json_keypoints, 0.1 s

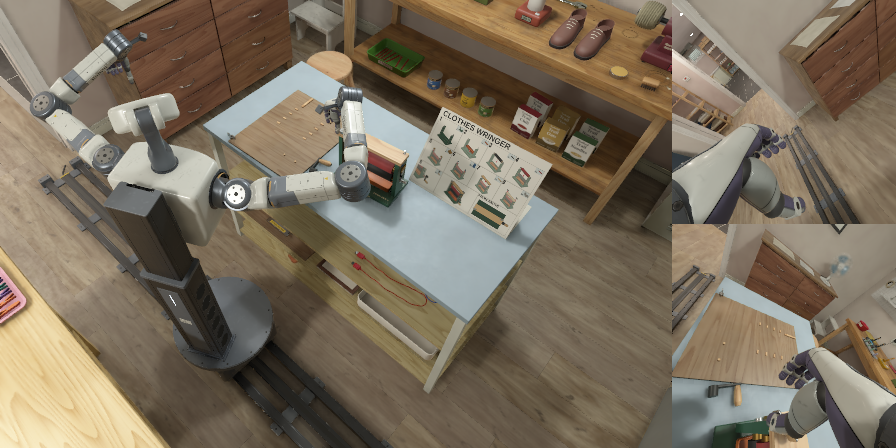R 536 -370 1071, 0 0 -100, 75 66 0, 48, tips 14 13 125, 21 75 125, 4 76 125, -12 76 121, -28 78 109. L 524 475 1116, -1 2 -100, -47 -88 -1, 74, tips 15 -2 124, 21 -91 125, 4 -91 125, -12 -91 122, -28 -93 108. Base. Camera -733 -769 2293, 56 17 -81, 29 -96 0
{"right": {"points": [536.4, -369.7, 1191.1, 510.5, -392.4, 1071.3, 561.3, -347.5, 1071.0], "thumb": [13.6, 12.7, 124.8], "index": [21.4, 75.5, 125.0], "middle": [4.3, 75.5, 125.4], "ring": [-12.1, 76.2, 121.2], "little": [-27.8, 78.0, 109.2]}, "left": {"points": [525.4, 472.4, 1235.7, 502.2, 433.5, 1115.1, 546.7, 516.1, 1116.4], "thumb": [14.7, -2.3, 124.2], "index": [20.6, -91.1, 125.1], "middle": [3.5, -91.2, 124.9], "ring": [-12.1, -91.0, 121.8], "little": [-28.1, -92.6, 108.1]}, "base": [0.0, 0.0, 0.000]}

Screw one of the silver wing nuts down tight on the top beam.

{"right": {"points": [550.2, -367.4, 1191.2, 530.5, -384.7, 1071.3, 569.5, -350.3, 1071.2], "thumb": [17.1, 18.3, 124.8], "middle": [4.4, 75.4, 125.4], "ring": [-12.1, 76.2, 121.1], "little": [-27.2, 78.3, 109.5]}, "left": {"points": [525.7, 472.5, 1235.5, 502.4, 433.4, 1114.8, 547.1, 516.3, 1116.1], "thumb": [14.9, -2.2, 124.3], "index": [20.5, -91.3, 125.1], "middle": [3.5, -91.4, 124.9], "ring": [-12.1, -91.1, 121.1], "little": [-28.0, -92.6, 108.2]}, "base": [0.0, 0.0, 0.001]}
